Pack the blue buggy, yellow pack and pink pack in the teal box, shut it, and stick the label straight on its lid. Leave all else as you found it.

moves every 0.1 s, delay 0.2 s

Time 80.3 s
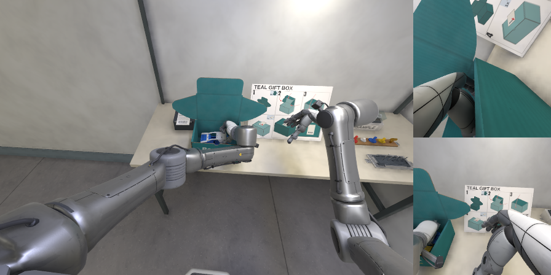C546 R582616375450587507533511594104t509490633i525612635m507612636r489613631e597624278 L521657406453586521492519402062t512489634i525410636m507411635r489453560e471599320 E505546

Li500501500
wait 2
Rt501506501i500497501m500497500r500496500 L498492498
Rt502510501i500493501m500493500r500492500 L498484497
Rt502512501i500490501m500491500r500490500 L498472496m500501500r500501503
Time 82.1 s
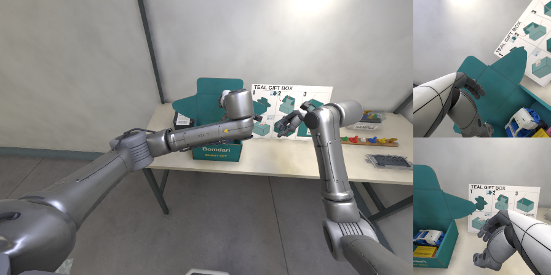C546 R574619378450587507533512594034t514526634i525576636m506576636r489576631e592626280 L517605393478592533483530406065t512490634i525409636m507408635r489457571e442593329 E505546

R454517517500499500500t500501500i500499500m500499500 L487456524506501490500e486485506
R458520515t500499501i500501500 L490462536506498492500
R464521512e485501505 L492469543505496494500
R475518507e497500501 L495478546503495496500
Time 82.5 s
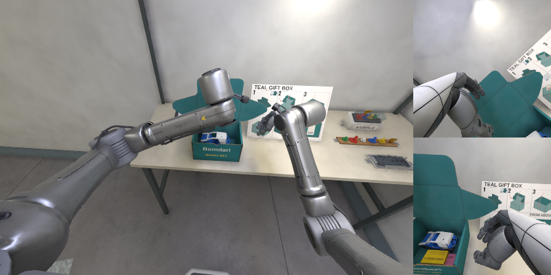C546 R555626386450587506533512594026t515530633i524571635m506573635r489575631e581627284 L513586397499590543482542411065t512490634i525409636m507408635r489457571e432590331 E505546

R487513502501500500500e504499499 L498485544502495496500
R496507499e504499499 L499493534
L499499521501498498500
L499501509
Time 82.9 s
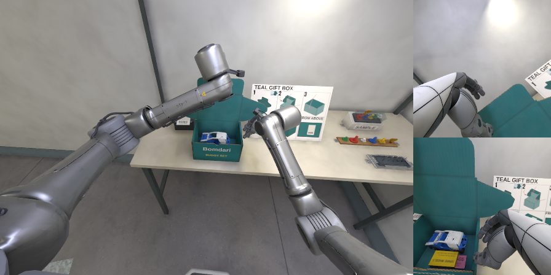C546 R544634389451587506532512594030t515527635i525573635m506574636r489575631e578627284 L511576415503589546491546412065t512490634i525409636m507408635r489457571e435582334 E505546

L499501502501500499500
hold
hold
hold
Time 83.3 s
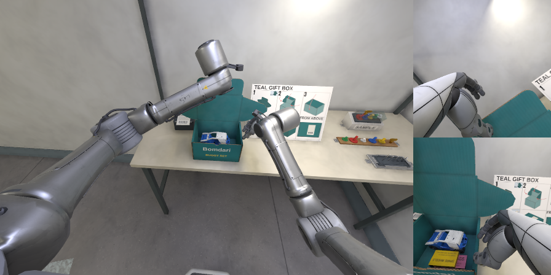C546 R544635389450587506532512594030t515527635i525573635m506574636r489575631e579628284 L511576421503588547493547412065t512490634i525409636m507408635r489457571e436581335 E505546

hold
R499499499 L500499499
R498499500 L501499499
hold
R499498499
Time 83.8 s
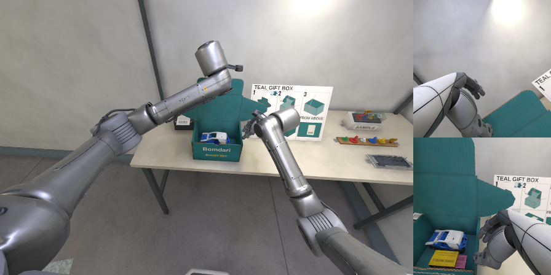C546 R544635390450587506532512594030t515527635i525573635m506574636r489575631e579628284 L511577421504588547493547412065t512490634i525409636m507408635r489457571e436581335 E505546

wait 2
Li500499500
Lt499504501i500494501m500497501r500501506
Lt498512501i500486501m500490501r499498528
Lt497517499i499486500m500483500r499477552
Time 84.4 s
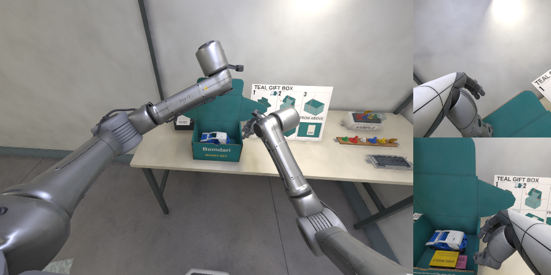C546 R544635390450587506532512594030t515527635i525573635m506574636r489575631e579627284 L511577421504588547493547412065t512490634i525408636m507408635r489457571e437581335 E505546

Lt498514498i499488498m500483499r500438550
Lt499508498i500493498r501440528
Lr501459505
Lr500483498
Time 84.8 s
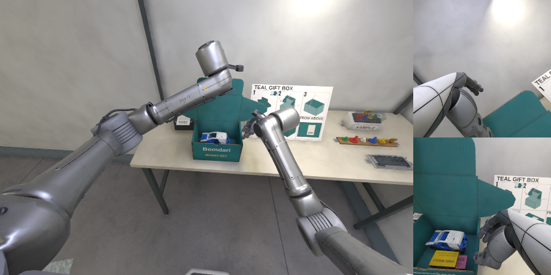C546 R544635390450587506532512594030t515527635i525573635m506574636r489575631e579627284 L511577421504588547493547412099t509507634i525392636m507392636r488430627e437581335 E505546

hold
R500501499 L499502498t501494501i500506501m500504500r500504500
R500505499 L499507498t501492501i500508501m500505500
R499509499 L499515499m500505500r500505500
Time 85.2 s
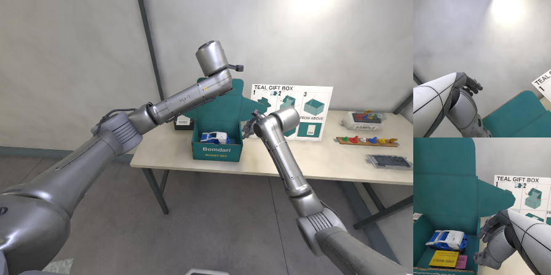C546 R544635390450587506532512594030t515527635i525573635m506574636r489575631e579627284 L511577421504588547493547412104t509510633i525388635m507387635r489388631e437581335 E505546

R499511500 L499521499t501495500i500504500m500505500r500504500
R499512500 L499525499t501496500i500504500m500505500r500504500
R500511499 L499523499500499500500t501495500i500504500m500505500r500505500
R500508499500500499500 L499519499t501495500i500504500m500505500r500505500
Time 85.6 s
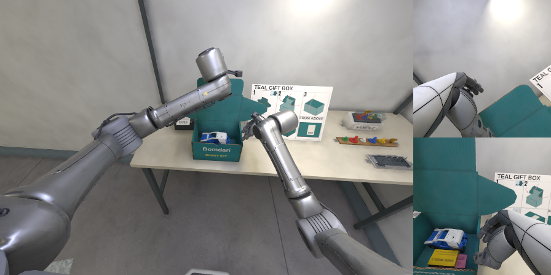C546 R544638390450587506532512594030t515527635i525573635m506574636r489575631e578628283 L511582421504588547493547412090t510501634i525396636m507394635r489395631e436584333 E505546

L499515498t501495500i500504500m500505500r500505500e498505498
L499511500t501495500i500504500m500505500r500505500e498503499
R500505499500500500500 Lt501495500i500504500m500505500r500505500
Lt501495500i500504500m500505500r500505500
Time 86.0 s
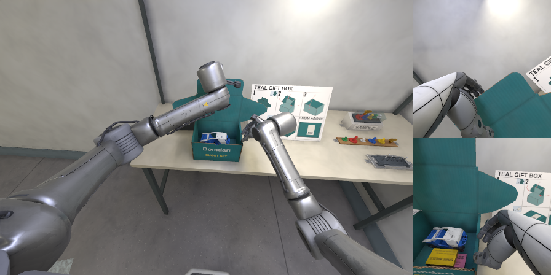C546 R544640391451587506532511594030t515528634i525573635m506574636r489575631e578629284 L511591422503588547494547412078t511495634i525402636m507400635r489401631e436589332 E505546

L500499499t501496500i500504500m500505500r500505500
Rt500501500 Lt501496500i500504500m500505500r500505500
Lt501496500i500504500m500505500r500505500
Lt501496500i500504500m500505500r500505500
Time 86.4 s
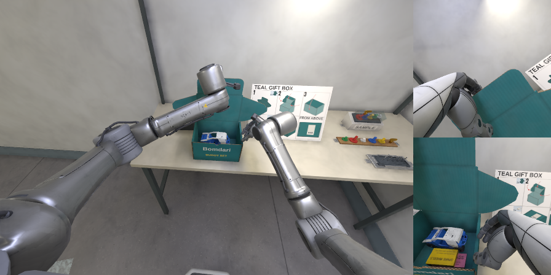C546 R544640391450587506532512594030t515527634i525573635m506574636r489575631e578628284 L511592422503588547494547412066t512489634i525407636m507407635r489408631e435589332 E505546

Lt501496500i500504500m500505500r500505500
Lt501496500i500505500m500505500r500505500
Rt500500499 Lt501496500i500505500m500505500r500505500
Li500505500m500505500r500505500
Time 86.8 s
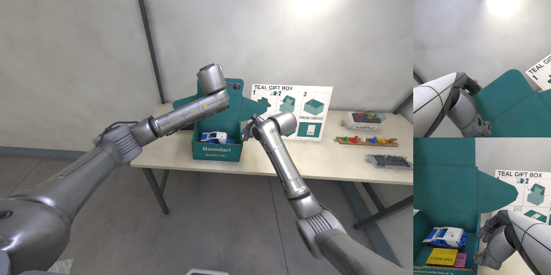C546 R544640391450587506532512594030t515528634i525573635m506574636r489575631e578628284 L511592422503588547494547412055t513484634i525412636m507413635r489414631e435589332 E505546

Lt501497501i500506500m500505500r500505500
Rt500501500 Lt500497501i500506500m500505500r500505500
Ri500499500m500499499 Lt501496500i500506500m500505500r500505500
Rt500506499i500496499m500498499 Lt501495500i500506500m500505500r500505500
